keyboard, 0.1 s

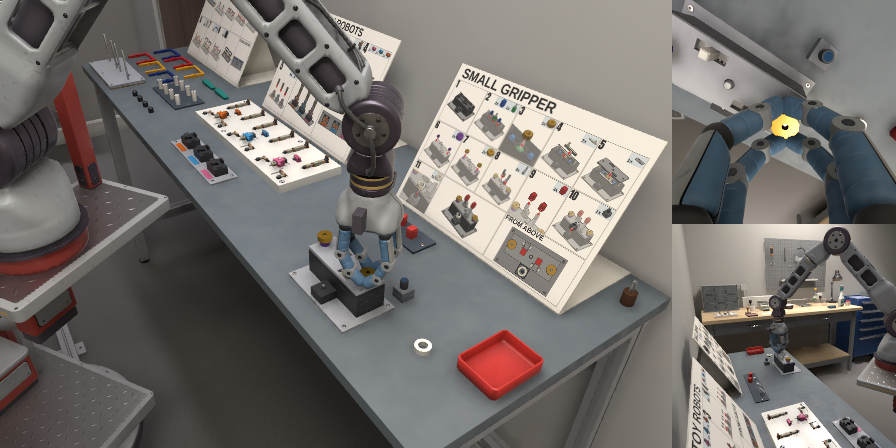R 47 538 659, 0 100 0, 92 0 -39, 0, tips 19 -6 147, 18 5 147, -18 7 147, -18 -4 147. Camera 619, 0 56 83, 100 0 0

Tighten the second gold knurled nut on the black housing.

> e12
